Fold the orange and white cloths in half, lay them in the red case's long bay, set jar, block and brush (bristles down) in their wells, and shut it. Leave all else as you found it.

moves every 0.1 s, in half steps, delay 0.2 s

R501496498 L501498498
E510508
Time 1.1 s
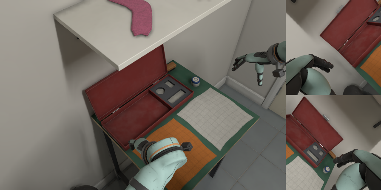C550 R586644391500600500434500575081t513490603i518589604m503590605e675601359 L498666327500600500566500425081t513510603i518411604m503410605e475639247

E533527
L501496496 E560548
E575560
E567554
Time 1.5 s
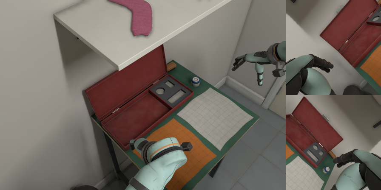C550 R586644391500600500434500575081t513490603i518589604m503590605e675601360 L498666328500600500566500425081t513510603i518411604m503410605e475639247

R500498496 E543534
hold
hold
hold
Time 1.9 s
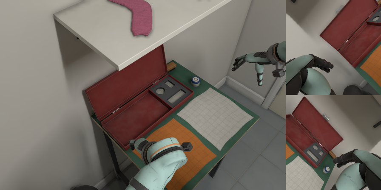C550 R586644391500600500434500575081t513490603i518589604m503590605e675601360 L498666327500600500566500425081t513510603i518411604m503410605e475638247

hold
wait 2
B501499500
B506493500
B515484501
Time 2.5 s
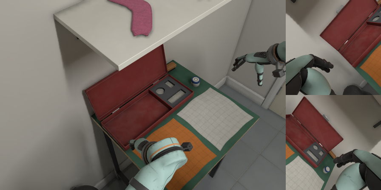C550 R586644391500600500434500575081t513490603i518589604m503590605e675601359 L498666327500600500566500425081t513510603i518411604m503410605e475638247

B524475502
B532467502
B538461502
B541458503
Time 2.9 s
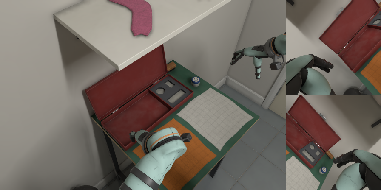C550 R586643400500600500434500575081t513490603i518589604m503590605e675600369 L498666337500600500566500425081t513510603i518411604m503410605e476639256

B542457503
R502492491 B541458503
B537462502
B531467502
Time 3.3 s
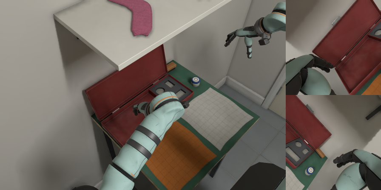C550 R587644428500600500433500574081t513490603i518589604m503590605e676601394 L500666364500600500567499426081t513510603i518411604m503410605e478639280

B524475502
B516484501
hold
hold
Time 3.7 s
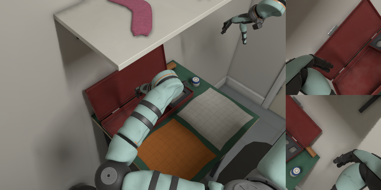C550 R588644447500600499433500574081t513490603i518589604m503590605e677601415 L501666382500600499567499426081t513510603i518411604m503410605e479638299

hold
hold
hold
hold
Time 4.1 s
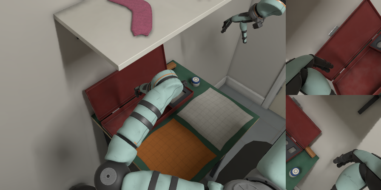C550 R587643445500600500433500574081t513490603i518589604m503590605e677601417 L501665381500600500567500426081t513510603i518411604m503410605e479638301

hold
hold
hold
L500496494
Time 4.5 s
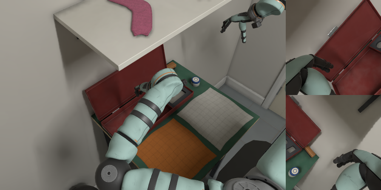C550 R587644447500600500433500574081t513490603i518589604m503590605e677601417 L501666383500600500567499426081t513510603i518411604m503410605e480638301

R500496497 L500496497
R501484499e499502507 L501484499e503462494
R503466497e501498511 L503466497e505422486
R504454496501500501500e499486510 L504452496501500501500e511410485
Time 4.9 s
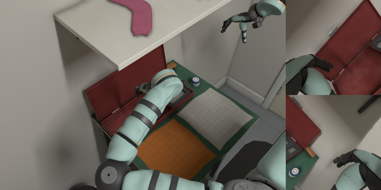C550 R587644447500600500433500574081t513490603i518589604m503590605e677601417 L501666382500600500567500426081t513510603i518411604m503410605e480638301

R503454494e496482510 L503452494e511420488
R500462497e494486513 L500462497e511436491
R497480500e492500515 L497482500e507456498
R496496502499500499500e492512512 L496498502499500499500e504480498
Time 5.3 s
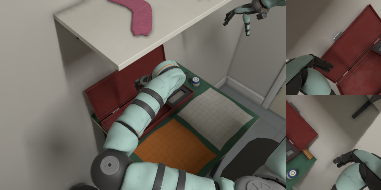C550 R588634446500600500433499574081t513490603i518589604m503590605e678599419 L501656382499600500567501426081t513510603i518411604m503410605e481620298

L497502500
hold
hold
hold
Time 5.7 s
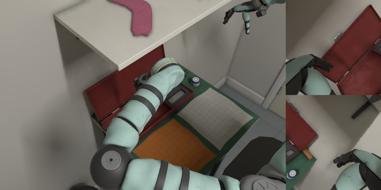C550 R587633447500600499433501574081t513490603i518589604m503590605e676599421 L501655382500600499567499426081t513510603i518411604m503410605e482614298

R503496494
R495500493497502503500
R485506487489504506500
R475510477481504512500
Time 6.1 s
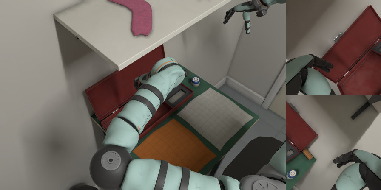C550 R587633446500600499433500574081t513490603i518589604m503590605e677599421 L501655382500600500567500426081t513510603i518411604m503410605e482614298

R464514468472508515500
R458516457463512517500
R451518447453516522500e477508514
R442518439443520524500e472510515
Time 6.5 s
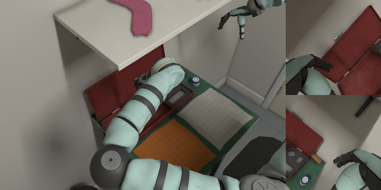C550 R580636441490598482437508577081t513490603i518589604m503590605e674601423 L501655382500600500567500426081t513510603i518411604m503410605e482614298

R434514432432526525500e464514519
R430510428420534522500e460520520
R426504427409540517500e457522520
R423500427399546513500e454528521
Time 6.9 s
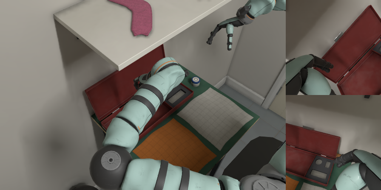C550 R566640426468576444447534578081t513490603i518589604m503590605e668603426 L501655382500600500567500426081t513510603i518411604m503410605e482614298

R422494434388552507500e453530519
R422490446378556497500e450536519
R422492458369560489500e448546518
R421498474363564481500e448550515
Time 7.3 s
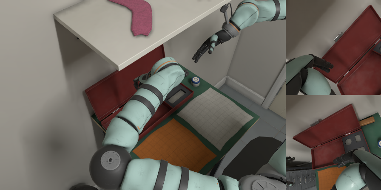C550 R548638411438517423468583545081t513490603i518589604m503590605e659608430 L501655382500600500567500426081t513510603i518411604m503410605e482614298

R422508488359564474500e447548511
R425518497355564469500
R431530502357566464500
R439542504360566464500
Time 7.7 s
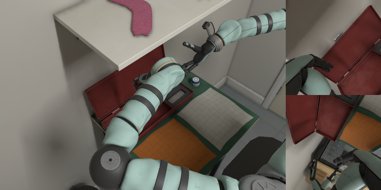C550 R529637408408470473484588456081t513490603i518589604m503590605e648618434 L501655382500600500567500426081t513510603i518411604m503410605e482614298

R450552501362566464500
R462560495368566467500e449542494
R474566487375566468500e447536490
R488570478382568469500e448534488
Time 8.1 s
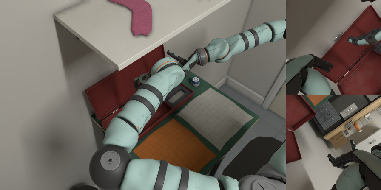C550 R516649411408506540462515409081t513490603i518589604m503590605e636628434 L501655382500600500567500426081t513510603i518411604m503410605e482614298

R500572470392570470500e448532486
R512574463401570472500e452532484
R523570456412568475500e455528481
R532566450424568474500e455528481
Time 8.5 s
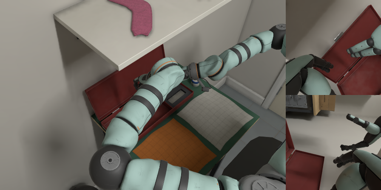C550 R515667407442566548419463454081t513490603i518589604m503590605e625635431 L501655382500600500567500426081t513510603i518411604m503410605e482614298

R537560450436566475500e457526479
R542552451448560477500e462524479
R542540454458556481500e465522479
R542532457468552482500e468520479
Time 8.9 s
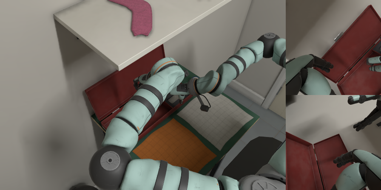C550 R523683396476594522406472519081t513490603i518589604m503590605e616642427 L501655382500600500567500426081t513510603i518411604m503410605e482614298

R539522460477546484500e469518480
R535514464484540488500
R531510472488534489500
R526506478493528493500
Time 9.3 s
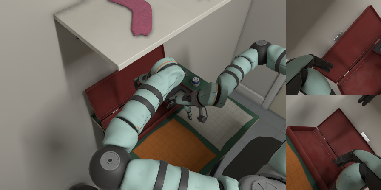C550 R532690386493600505418492557081t513490603i518589604m503590605e609647423 L501655382500600500567500426081t513510603i518411604m503410605e482614297

R522502479496522496500e484512485
R516500482498516496500e488512486
R512500487498512496500e491508489
R511498491499508499500e494506495
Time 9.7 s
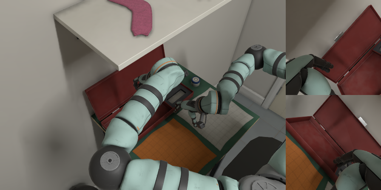C550 R537692381499600501431499572081t513490603i518589604m503590605e605649419 L501655382500600500567500426081t513510603i518411604m503410605e482614298

Re499504499
hold
hold
hold
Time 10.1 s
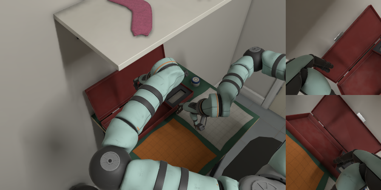C550 R539693379500600500435500576081t513490603i518589604m503590605e603651418 L501655382500600500567500426081t513510603i518411604m503410605e482614298

hold
hold
R504496498
R504494498
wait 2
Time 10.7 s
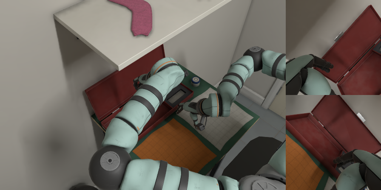C550 R539692379500600500435500576081t513490603i518589604m503590605e603650418 L501655382500600500567500426081t513510603i518411604m503410605e482614298

R503516497t500501500i500499500m500499500 L505514488t500499500i500501500m500501500
R504536496t500506501i500494501m500493500 L506532476t500494501i500506501m500507500
R507552493t500511501i500489501m500488500 L508552461500502500500t500489501i500511501m500512500
R509562490t500515501i500486501m500488500 L509566451t500485501i500514501m500512500
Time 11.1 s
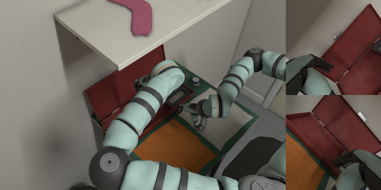C550 R539695379500600500435500576081t513490603i518588605m503589605e604651418 L501658380500600500567500426081t513510604i518412605m503411605e482615297

R513562485t500513500i500488500m500488500 L510576444500502500500t500487500i500512500m500512500
R519554482t500505500i500498500m500498500 L511580443501504499500t500495500i500503500m500502500
R518542484t501519498i500489499m500492499 L511582443t501481498i500512499m500508499
R512530487t500502500i500498500m500496500 L510582441t500498500i500502500m500503500
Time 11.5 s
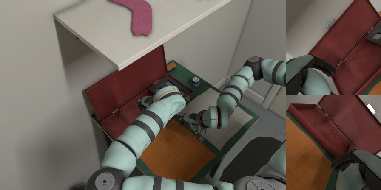C550 R541709377500600500435500576056t513506605i518573606m503575605e606660415 L503673369500600500566500425056t513494605i518427606m503426605e480622289

R508516491t500512499i500493500m500495500 L510582441t500486499i500508500m500506500
Rt499494500i500503500m500500501 L511582443t499507500i500497500m500500501
Ri500502500 L512576448i500497500
Rm500501500 L515570454t500508500m500499500
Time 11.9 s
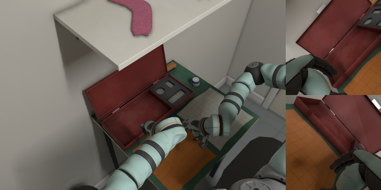C550 R543715374500600500435500576041t513515604i518568605m504570605e608665413 L504692357501600501565500424040t513484604i518433606m504430605e480632278

L518564462
L518558471
L516546479e508526494
L513532485
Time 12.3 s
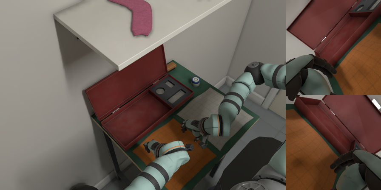C550 R543715374500600500435500576049t512509604i518570605m504571605e608664413 L507708347501600501565500424050t513492604i518430605m504430605e482642270

L510516492
hold
hold
hold
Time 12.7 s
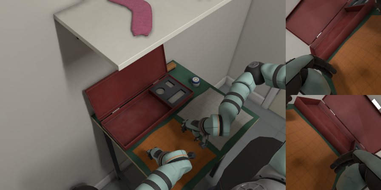C550 R543715374500600500435500576049t512509604i518570605m504571605e608664413 L509715344501600500565500424050t513492604i518429605m504430605e483647268

hold
hold
L504492498
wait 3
R501510501 L501514501
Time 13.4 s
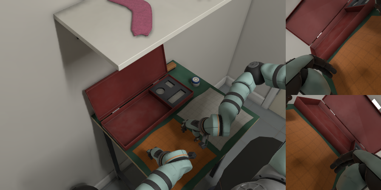C550 R543715374500600500435500576049t512509604i518570605m504571605e608664413 L509714344501600500565500424050t513492604i518429605m504430605e483647268

R501524501 L502528504
R501530501 L500532503
R501528501 L500530503
R503524500 L501526501
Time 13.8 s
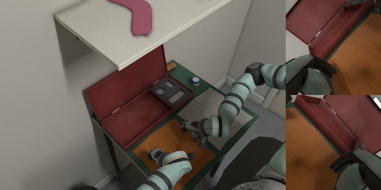C550 R543718374500600500435500576049t512509604i518570605m504571605e608665412 L509717345501600500565500424050t513492604i518429605m504430605e484649269

R503518500 L503518500
L503508500
R503502500
Re494496503
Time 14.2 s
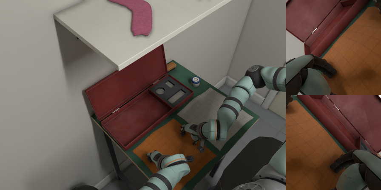C550 R543723375500600500435500576049t512509604i518570605m503570605e609668411 L509723345501600501565500424050t513492604i518430605m503430605e485653269

R503502500i500501500
Rt501499501
Rt501501501i500501500 Lt500498501
R503502500501504499500i500499500m500498501 L501502499500498500500t500499501i500501500m500501501
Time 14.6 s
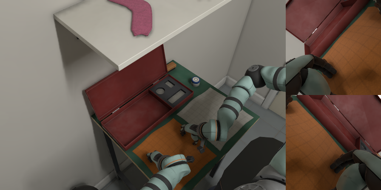C550 R543723375499600500435499576049t512509604i518570605m503571605e608667411 L509723345500600501565500424050t513492604i518429605m503429605e485653269

R503502500501506499500t500502500i500497500m500497500 L501502499500496500500t500497501i500503500m500503501
Rt501504500m500499500 Lt500493500m500502500
Rt501510499i500494500m500497500 Lt501487498i500507499m500504499
Rt502517498i500490499m500494499 Lt502481497i500509499m500505499
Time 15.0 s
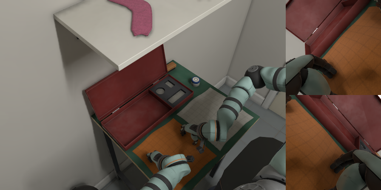C550 R543723375500600501436500577048t512509605i518569605m504571605e608667411 L509723345500600501566501425049t512492605i518431605m504430605e485653269

R503502500500498500500t502518497i500490499 L501504499500500503500t502481497i500508499m500506499
Rt501516497i500490498m500492499 Lt502483497i500507499m500507499
Rt501513497i500490498m500493499 L499502501501502501500t501484497i500506499m500507499
R501502499500498500500t500505499i500492499m500495500
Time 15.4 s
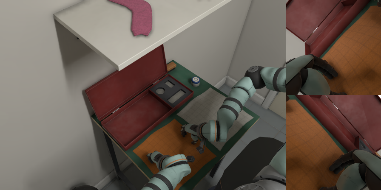C550 R543723374500600501436500577038t513516604i518564605m504568605e608668411 L509723345500600501566500425037t512485604i518438605m504433605e485653269

R501500499t500500501m500496500 Lt501493499i500503500m500504500
Rt499496502i500497501 Lt500498500
R504500496500498500500i500498500 L504498498501502501500t500502501i500499501m500501501
Rt500496501i500499500 Lt500504502i500498501
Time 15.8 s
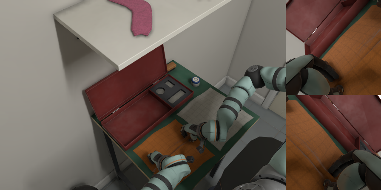C550 R543724375500600501435499576017t514530602i518558604m504560604e608667411 L509724345500600501566501425016t513472602i518445603m504440603e485653269

R506502497500498500500t500495501i500499500m499500501 L503500497t499506502i500497501
Rt500494501i500500501 L503500497500502500500t499508502i500496501m500501501
R503500497t499495502i500499501m500499501 Lt499507502i500498501
R503502497500498500500t500500501i500499500m501500500 Lt499507502m500502501
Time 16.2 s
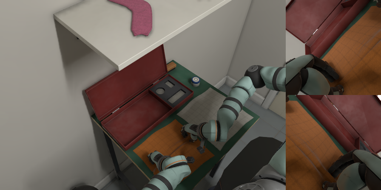C550 R543723375499600502434498575020t513526603i518559605m504558604e608667411 L509724345499600502565502424016t514471603i517445604m504441604e485653269

Rt500508498i500494498m500497499 L504502498500502500500t499505502i500501501
Rt501515496i500490497m500495498 Lt500501501i500501500m500501500
R503502500501498501500t501514496i500490498 Lt500494499i500505499m500503499
L503502500501502501500t501488496i500510497m500506498
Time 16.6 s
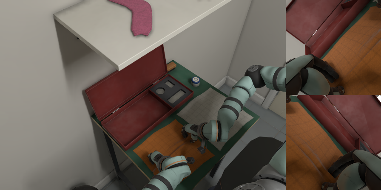C550 R543723375499600502434498575020t513525604i518558605m504558605e608667411 L509723345498600502564503423018t513473604i517444605m503441605e485653268

Rt501507498i500496499m500497500 L501502499t501487496i500510497m500507498e499498501
R501498499501498501500i500496499m500497500 L500502500501500501500e500498503
R501498499503498503500t500504499 L503498500503500503500m500503500e501500499
R504498498504500504500t500505499i500495499m500498500 L504498498503502503500t500494498i500504499m500503500
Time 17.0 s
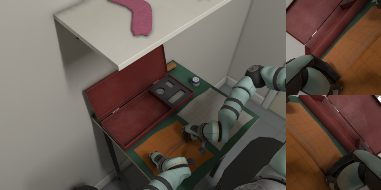C550 R543724375498600503433497574001t514538601i518550603m504553603e609667411 L509724345498600503563504422004t514465601i517452603m503446604e485653268

R504496498504500504500t500505498m500498500 L504498498503502503500t500494498
R503496500503498503500t500505498i499494498m500498500 L501496499504502504500t500493498i500505499m500503500
R503498500503498503500t500506498i499493498m500497500 L503496500i499506498
L503498500503500503500t500493497
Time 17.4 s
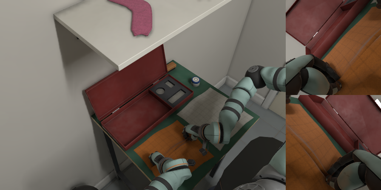C550 R543724375496600505433493573000t514538601i518550604m504550603e609668411 L509724345496600505562507422001t514464602i518451604m503448604e485653268

R501496499500498503500 Lt501492497i499507498m500502499
Rt501507497i500492497m500498499 L503496500501502501500t501492497
R503496500
R503494500 L501494499500502500500i500508498m500502500
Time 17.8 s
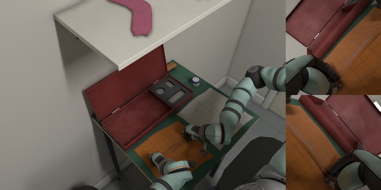C550 R543723375494600507432491572000t513538602i517550604m504548604e609668411 L509724345494600508562510422000t513463602i517451604m503450604e486654267

R503492500500498500500 L501492499
R501488499 L503490500t501491496i500508497
R500484500 L503484503499502499500t501490496i500508497m500502499
R500476500499498499500 L503474503497502497500
